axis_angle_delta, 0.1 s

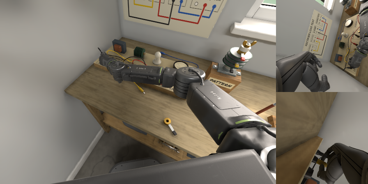R 696 78 58, 93 -21 -30, 24 97 6, 2, tips 11 29 90, 15 50 93, 5 38 52, -8 37 47, -18 36 42. L 585 159 382, 37 21 -90, -55 84 -4, 13, tips 14 -21 91, 14 -57 92, 5 -37 62, -8 -34 56, -18 -33 50. Base. Camera 126 -10 482, 58 -9 -81, -15 -99 0

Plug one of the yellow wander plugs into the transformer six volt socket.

right position: 0.1 -0.1 0.0; rotation: -0.68 -0.72 -0.12 0.2; gripper: 0.6; thumb: 0.0 -0.4 0.0; index: 0.0 0.3 -0.1; middle: 0.0 0.0 0.0; ring: 0.0 0.0 0.0; little: 0.0 0.0 0.0
left position: 0.0 0.0 0.0; rotation: 0.89 -0.45 0.06 0.1; gripper: 1.3; thumb: 0.0 0.0 0.0; index: 0.0 0.0 0.0; middle: 0.0 0.0 0.0; ring: 0.0 0.0 -0.1; little: 0.0 0.0 -0.1
base: 0.0 0.0 0.0
